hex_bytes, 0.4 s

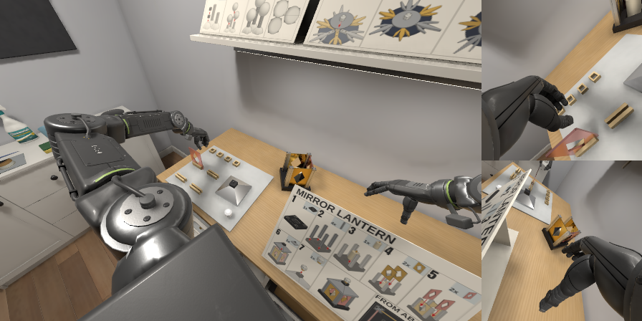R 413 412 242, 0 100 0, -45 0 89, 81, tips 13 -10 103, 18 89 104, 3 90 105, -11 90 102, -24 88 86. L -184 488 610, 1 100 0, -68 1 -73, 18, tips 12 -24 105, 18 -54 105, 3 -55 105, -11 -55 102, -23 -56 92. Base. Head 52 44. Camera 654, 0 69 72, 100 0 0

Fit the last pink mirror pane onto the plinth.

8008008008008008000008008008008008008008008008008008008008008008006C68AB8A57EF803751C5E800800800800800800800800800800800800800800800800800800800800
